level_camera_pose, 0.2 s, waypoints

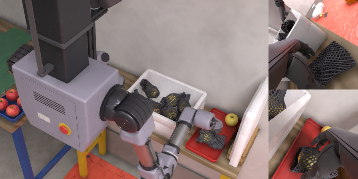R 378 1325 1117, 0 100 0, 64 0 77, 79, tips 15 0 125, 25 94 125, 5 94 125, -11 40 66, -27 38 60. L -46 1335 1380, 16 97 20, -79 0 61, 82, tips 15 2 124, 25 -95 126, 5 -95 126, -11 -40 66, -27 -38 59. Base. Camera 1376, 2 69 73, 100 -3 0
R594831529500600500564500577079t500500500i500500500m500500500r500500500l500500500 L489834595516597520421500561082t500500500i500500500m500500500r500500500l500500500 B500500500

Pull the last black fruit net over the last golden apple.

R594835529500600500564500577080t500499500r500500501
